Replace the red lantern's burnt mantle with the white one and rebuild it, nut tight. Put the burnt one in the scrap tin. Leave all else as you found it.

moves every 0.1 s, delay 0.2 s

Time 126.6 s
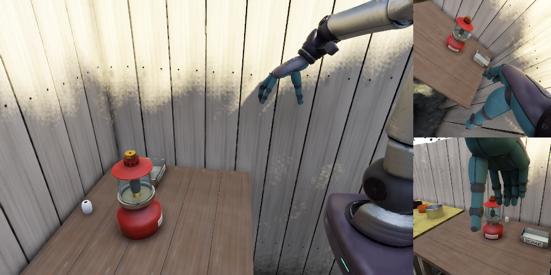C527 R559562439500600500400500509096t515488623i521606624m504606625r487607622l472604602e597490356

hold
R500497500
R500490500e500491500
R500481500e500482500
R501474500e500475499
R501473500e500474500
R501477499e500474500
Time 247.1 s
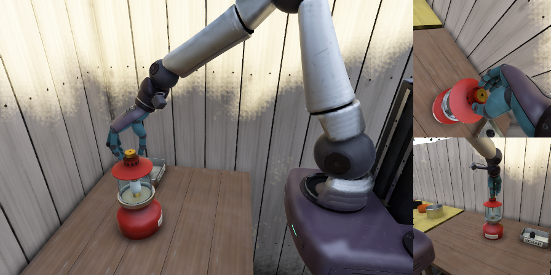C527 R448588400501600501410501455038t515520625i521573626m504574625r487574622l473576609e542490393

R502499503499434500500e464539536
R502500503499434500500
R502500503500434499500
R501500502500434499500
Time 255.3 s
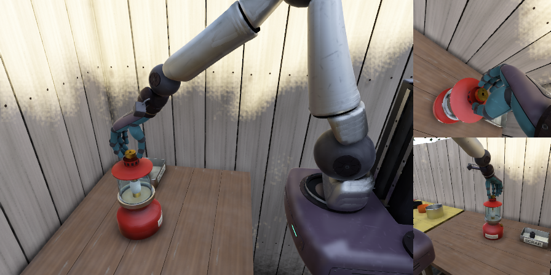C527 R448588400501600500400501504038t515521624i521573625m504573625r487574621l472576609e543485380

R501498502499445501500e494521555
R502498502499439501500
R502499503499436501500
R502499503499434501500
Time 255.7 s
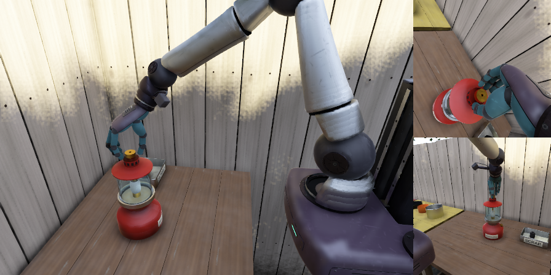C527 R447588400501600501422501438038t515521624i521573625m504573625r487574621l472576609e541491397

R502500503499434500500
R502500503500434500500
R501500503500434499500
R501500503500434499500
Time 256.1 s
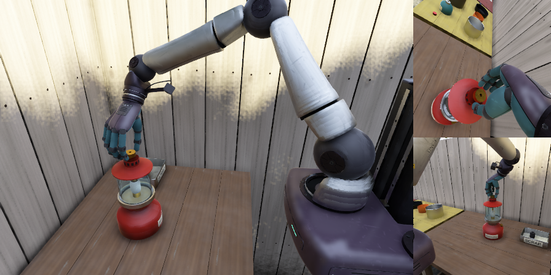C527 R447588401499600500489500401038t515521624i521573625m504573625r487574621l472576609e530505409

R500501502500435499500
R501501501501443499500
R501500500501455499500t500502500i500498500m500498500r500498500l500498500
R501499499501470499500t500511500i500488500m500489500r500489500l500488500
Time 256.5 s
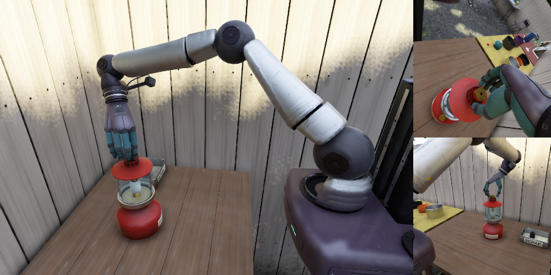C527 R447588402499600499559500419038t515521624i521573625m504573625r487574621l472576609e514519409

R501500499501483499500t500511500m500489500r500489500
R501500500501491499500t500504499i500498499m500499500r500495500l500495500
R501500501501495500500t501512496i500495497m500500498r500499500
R501500501500505500500t502523492i500489496m500496498l500501500
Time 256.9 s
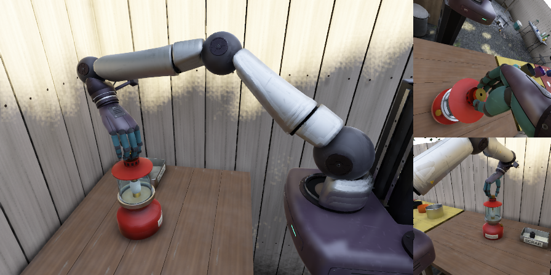C527 R447588402500600500575500433025t515527625i521566626m504567626r487564621l472565609e510522405

R501500500500519500500t502526490i499485495m500493497
R502499499500536500500t501519493i499488496m500494498
R503499498500550500500t501516495i499488497m500493498r500498500l500498500
R503499498500560500500
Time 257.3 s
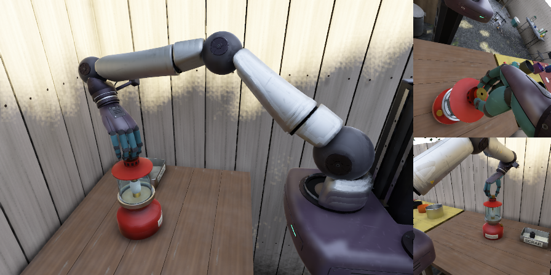C527 R447588402500600500562500421022t515531623i521567625m504568625r487564621l472566609e512521407

R502499498500564500500
R502499498500565501500t502519494i499488497
R501499498500565501500t502521493m501493498
R501499498500565501500t502522493i499487496m501492498r500499500l500499500
